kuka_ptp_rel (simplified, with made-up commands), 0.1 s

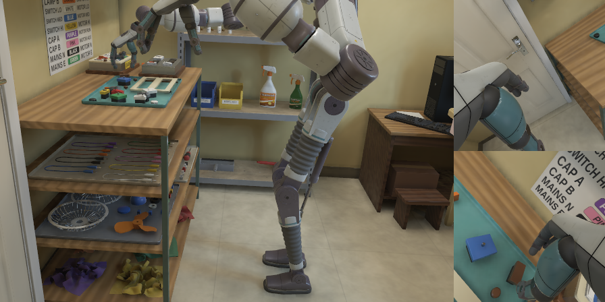R joints 65 41 -58 79 52 -57 13, 841 -275 932, 1 -8 -100, 95 33 -2, 36, tips 21 19 153, 22 97 155, 8 54 93. L joints -3 54 41 123 64 -91 6, 459 575 1143, 0 0 -100, -100 0 0, 119, tips 21 14 152, 30 -130 154, 6 -130 154. Torso joints 554. Base. Camera 250 1750 1308, 4 -93 -36, -100 -6 4

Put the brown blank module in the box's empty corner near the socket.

R: PTP_REL {A1 -0.27, A2 -0.04, A3 0.25, A4 -0.51, A5 0.89, A6 0.55, A7 -0.61}
R: GRIP(36.3)
